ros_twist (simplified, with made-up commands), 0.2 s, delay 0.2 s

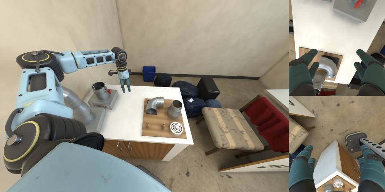R 379 -470 208, -2 7 -100, -97 25 4, 112, tips 19 -66 131, 19 66 131, -19 66 131, -19 -66 131. L 483 421 254, 4 -1 -100, 75 67 2, 93, tips 19 55 131, 19 -54 131, -19 -55 131, -19 54 131. Base. Head 32 48. Camera 119 42 714, 56 35 -75, 53 -85 0

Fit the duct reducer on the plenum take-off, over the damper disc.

right_twist: {linear: {x: 0.000, y: -0.002, z: -0.001}, angular: {x: 0.00, y: 0.00, z: 0.00}}
right_gripper: {position: 0.112}
right_thumb: {thumb_x: 0.000, thumb_y: 0.000, thumb_z: 0.000}
right_index: {index_x: 0.000, index_y: 0.000, index_z: 0.000}
right_middle: {middle_x: 0.000, middle_y: 0.000, middle_z: 0.000}
right_ring: {ring_x: 0.000, ring_y: 0.000, ring_z: 0.000}
left_twist: {linear: {x: 0.083, y: -0.258, z: -0.011}, angular: {x: -0.04, y: -0.04, z: 0.25}}
left_gripper: {position: 0.094}
left_thumb: {thumb_x: 0.000, thumb_y: 0.000, thumb_z: 0.000}
left_index: {index_x: 0.000, index_y: 0.000, index_z: 0.000}
left_middle: {middle_x: 0.000, middle_y: 0.000, middle_z: 0.000}
left_ring: {ring_x: 0.000, ring_y: 0.000, ring_z: 0.000}
cmd_vel: {linear: {x: 0.000, y: 0.000}, angular: {z: 0.00}}
head: {pan: 0.00, tilt: 0.00}
